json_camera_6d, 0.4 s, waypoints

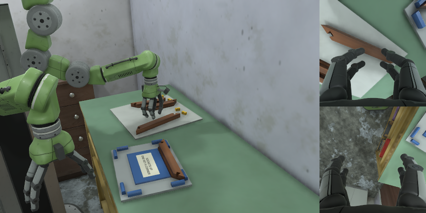R -241 194 681, 5 91 42, 73 -32 61, 126, tips 18 -74 147, 18 74 147, -18 74 147, -18 -74 147. L -31 31 1306, 6 91 41, -50 39 -78, 38, tips 18 27 147, 18 -27 147, -18 -27 147, -18 27 147. Base. Camera 653, -5 -91 -42
{"right": {"position": [-0.241, 0.194, 0.681], "rotation": [-0.686, -0.274, 0.674, 0.726, -0.323, 0.607], "gripper": 0.126, "thumb": [0.018, -0.074, 0.147], "index": [0.018, 0.074, 0.147], "middle": [-0.018, 0.074, 0.147], "ring": [-0.018, -0.074, 0.147]}, "left": {"position": [-0.031, 0.031, 1.306], "rotation": [0.864, 0.163, -0.476, -0.500, 0.385, -0.776], "gripper": 0.038, "thumb": [0.018, 0.027, 0.147], "index": [0.018, -0.027, 0.147], "middle": [-0.018, -0.027, 0.147], "ring": [-0.018, 0.027, 0.147]}, "base": [0.000, 0.000, 0.000]}

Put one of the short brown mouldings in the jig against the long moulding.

{"right": {"position": [-0.241, 0.194, 0.680], "rotation": [-0.686, -0.273, 0.675, 0.726, -0.323, 0.607], "gripper": 0.126, "thumb": [0.018, -0.074, 0.147], "index": [0.018, 0.074, 0.147], "middle": [-0.018, 0.074, 0.147], "ring": [-0.018, -0.074, 0.147]}, "left": {"position": [-0.064, -0.032, 1.447], "rotation": [0.998, -0.037, -0.044, -0.024, 0.425, -0.905], "gripper": 0.038, "thumb": [0.018, 0.027, 0.147], "index": [0.018, -0.027, 0.147], "middle": [-0.018, -0.027, 0.147], "ring": [-0.018, 0.027, 0.147]}, "base": [0.000, 0.000, 0.000]}
